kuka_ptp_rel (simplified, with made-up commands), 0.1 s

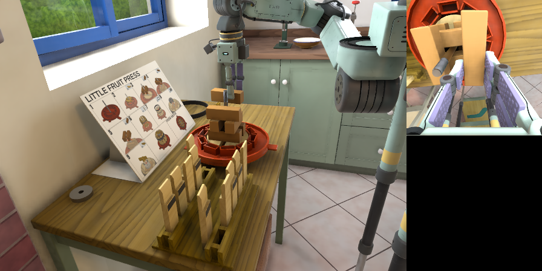R joints 81 106 -65 124 -62 101 57, 562 -88 973, -2 0 -100, -14 -99 1, 28. Torso joints 606. Base. Camera 329 721 1259, 35 -82 -46, -93 -36 -7

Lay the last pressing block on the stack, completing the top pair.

PTP_REL {A1 -0.41, A2 -0.29, A3 0.16, A4 0.70, A5 0.08, A6 -0.09, A7 -0.87}
GRIP(0.3)
